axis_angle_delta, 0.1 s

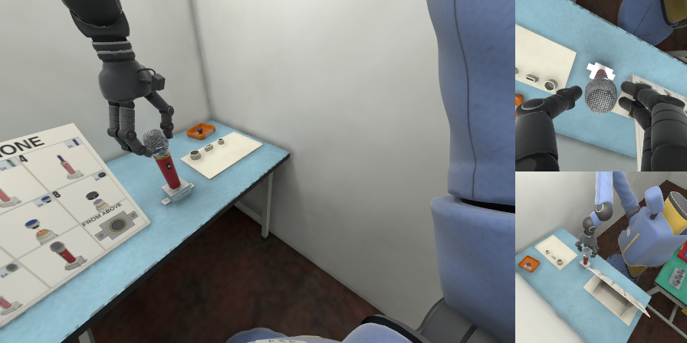R 574 174 969, 0 -1 -100, -87 49 0, 65, tips 0 -45 177, 15 43 178, -15 43 178. Base. Camera 138 -17 1195, 75 -14 -65, -18 -98 0

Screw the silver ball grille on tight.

position: 0.1 0.0 0.0; rotation: 0.00 0.00 1.00 25.2; thumb: 0.0 0.0 0.0; index: 0.0 0.0 0.0; middle: 0.0 0.0 0.0
base: 0.0 0.0 0.0
